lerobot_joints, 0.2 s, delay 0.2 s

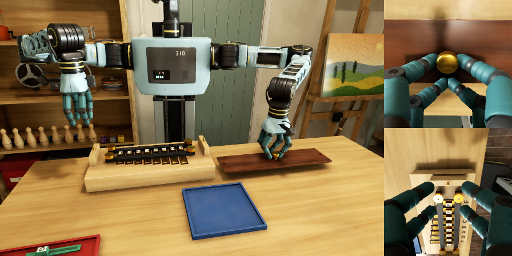R joints 103 62 -89 112 100 -99 -138, 433 -252 192, 0 0 -100, -99 -15 0, 33, tips 19 -25 131, 19 25 131, -19 25 131, -19 -24 131. L joints 100 81 -111 118 -94 80 -44, 398 346 49, 0 0 -100, 15 -99 0, 18, tips 19 17 130, 19 -18 130, -19 -5 130, -19 5 130. Torso joints 636. Base. Camera 1083 46 442, -92 4 -40, 4 100 1
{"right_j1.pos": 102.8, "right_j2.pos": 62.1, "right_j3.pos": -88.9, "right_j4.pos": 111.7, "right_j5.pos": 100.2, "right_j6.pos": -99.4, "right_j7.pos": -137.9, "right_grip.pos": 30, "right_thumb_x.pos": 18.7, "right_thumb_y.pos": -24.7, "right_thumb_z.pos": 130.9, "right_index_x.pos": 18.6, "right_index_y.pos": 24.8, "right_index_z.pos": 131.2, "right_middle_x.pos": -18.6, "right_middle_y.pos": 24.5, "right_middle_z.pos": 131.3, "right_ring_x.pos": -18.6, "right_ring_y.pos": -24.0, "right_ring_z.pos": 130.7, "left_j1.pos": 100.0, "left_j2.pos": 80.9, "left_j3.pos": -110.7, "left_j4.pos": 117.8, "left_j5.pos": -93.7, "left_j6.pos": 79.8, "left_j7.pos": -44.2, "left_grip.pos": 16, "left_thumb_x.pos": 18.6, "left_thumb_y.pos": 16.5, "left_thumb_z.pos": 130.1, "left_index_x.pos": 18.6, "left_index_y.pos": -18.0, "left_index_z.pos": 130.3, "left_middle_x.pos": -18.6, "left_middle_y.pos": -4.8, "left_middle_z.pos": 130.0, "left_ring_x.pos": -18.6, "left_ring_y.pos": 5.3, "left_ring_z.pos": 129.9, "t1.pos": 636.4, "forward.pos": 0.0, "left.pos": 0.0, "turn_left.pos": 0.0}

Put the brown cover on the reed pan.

{"right_j1.pos": 102.7, "right_j2.pos": 62.2, "right_j3.pos": -88.9, "right_j4.pos": 111.8, "right_j5.pos": 100.1, "right_j6.pos": -99.3, "right_j7.pos": -137.9, "right_grip.pos": 30, "right_thumb_x.pos": 18.0, "right_thumb_y.pos": -24.7, "right_thumb_z.pos": 131.1, "right_index_x.pos": 18.6, "right_index_y.pos": 25.1, "right_index_z.pos": 131.1, "right_middle_x.pos": -18.6, "right_middle_y.pos": 23.9, "right_middle_z.pos": 131.3, "right_ring_x.pos": -18.6, "right_ring_y.pos": -24.2, "right_ring_z.pos": 130.4, "left_j1.pos": 109.6, "left_j2.pos": 79.9, "left_j3.pos": -105.7, "left_j4.pos": 119.8, "left_j5.pos": -85.3, "left_j6.pos": 91.5, "left_j7.pos": -41.6, "left_grip.pos": 3, "left_thumb_x.pos": 18.6, "left_thumb_y.pos": 0.8, "left_thumb_z.pos": 123.4, "left_index_x.pos": 18.6, "left_index_y.pos": 6.5, "left_index_z.pos": 119.0, "left_middle_x.pos": -18.6, "left_middle_y.pos": 16.5, "left_middle_z.pos": 116.4, "left_ring_x.pos": -18.6, "left_ring_y.pos": -16.3, "left_ring_z.pos": 116.4, "t1.pos": 636.9, "forward.pos": 0.0, "left.pos": 0.0, "turn_left.pos": 0.0}
